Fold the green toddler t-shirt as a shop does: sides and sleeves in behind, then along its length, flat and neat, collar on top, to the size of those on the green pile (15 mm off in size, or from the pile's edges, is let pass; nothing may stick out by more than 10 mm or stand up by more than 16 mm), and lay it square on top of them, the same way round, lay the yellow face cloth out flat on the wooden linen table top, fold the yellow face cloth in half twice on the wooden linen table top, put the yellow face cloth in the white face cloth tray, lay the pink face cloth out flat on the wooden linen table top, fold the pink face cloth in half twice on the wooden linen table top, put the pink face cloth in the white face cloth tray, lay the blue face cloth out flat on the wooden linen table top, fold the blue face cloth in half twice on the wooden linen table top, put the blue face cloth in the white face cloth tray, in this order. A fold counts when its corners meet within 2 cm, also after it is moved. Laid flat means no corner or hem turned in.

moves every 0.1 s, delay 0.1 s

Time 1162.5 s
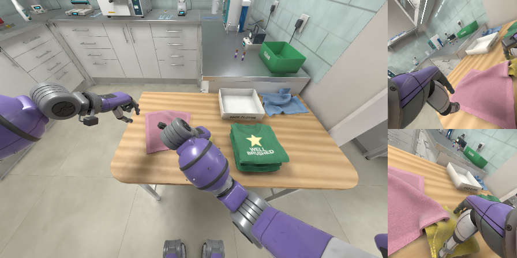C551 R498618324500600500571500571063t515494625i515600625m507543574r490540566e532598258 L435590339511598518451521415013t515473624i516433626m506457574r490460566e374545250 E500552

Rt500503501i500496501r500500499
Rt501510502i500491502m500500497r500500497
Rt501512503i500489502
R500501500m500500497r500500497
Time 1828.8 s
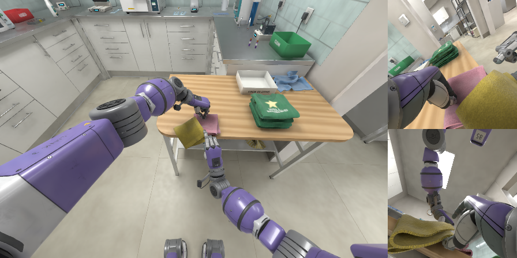C551 R506618333477503597499400503034t515513624i515581625m506544575r490540567e556603236 L507619366517598503402517487000t513459624i517451625m506455563r490457556e453554299 E500552

R500496497t500503500i500497500
R499496498t501508499i501492499m500500498r500500498
R499495499t500501500i500499500m500500501r500500501
R499496499m500500501r500500501
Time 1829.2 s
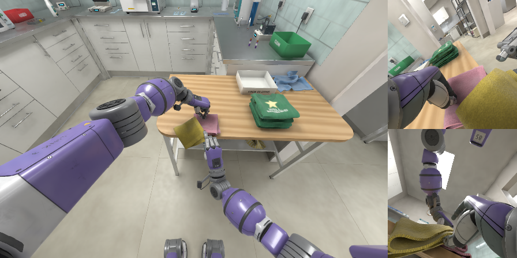C551 R506616332477503597499400503025t515519624i515574625m506544573r490540565e557603234 L507619366517598503402517487000t513459624i517451625m506455563r490457556e453554299 E500552

R500497499
R500499500t500499500
hold
hold
hold
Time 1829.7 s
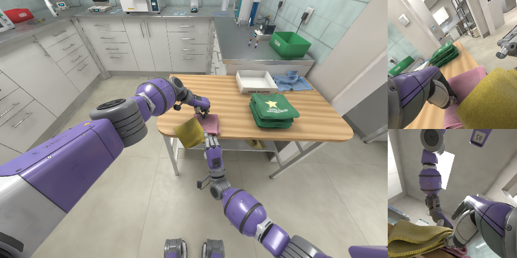C551 R506615331477503597499400503029t515516624i515577625m506544574r490540566e557603233 L507619366517598503402517487000t513459624i517451625m506455563r490457556e453554299 E500552

hold
R499498501497499499500t500501500
R499495501495499499500t500505500i500495500m500500499r500500499
R499494501493500498500t500502500i500498500m500500501r499500500
R499494501493500498500t500503500i500497500m500499500r500500499
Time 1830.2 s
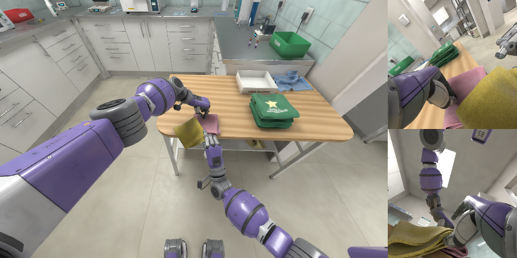C551 R506614332476508597498400508025t515519624i515575625m506544574r490540566e559603232 L507619366517598503402517487000t513459624i517451625m506455563r490457556e453554299 E500552

R499494502494500499500t501507499i501493499m500500498r500500498 L500502500
R499493502494500499500t500499500i500499500m500501500r500500501
R499494505493499498500t500503500i500496500m500501500r500500501
R498494508492498498500t499500500i499500500m500500501
